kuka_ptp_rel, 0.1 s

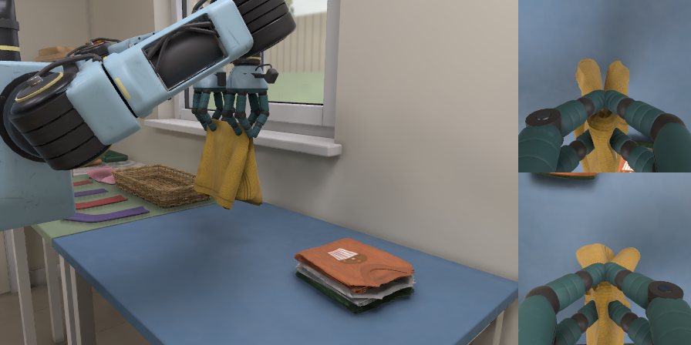R joints 123 24 -104 83 -61 94 59, 484 -81 298, 1 0 -100, -100 4 -1, 0, tips 18 -5 131, 19 5 132, -19 9 130, -19 -9 130. L joints 110 18 -87 76 -73 103 58, 490 55 298, 0 0 -100, 100 -4 0, 0, tips 19 5 131, 19 -4 132, -19 -10 130, -19 9 130. Torso joints 639. Base. Camera -93 -762 392, 65 73 -21, 74 -67 1

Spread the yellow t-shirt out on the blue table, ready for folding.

R: PTP_REL {A1 0.03, A2 -0.06, A3 0.08, A4 -0.01, A5 0.25, A6 0.27, A7 0.03}
L: PTP_REL {A1 0.05, A2 0.25, A3 0.06, A4 0.51, A5 0.06, A6 -0.04, A7 0.27}
SET_base({forward 11.8, left -3.9, turn_left -2.57})
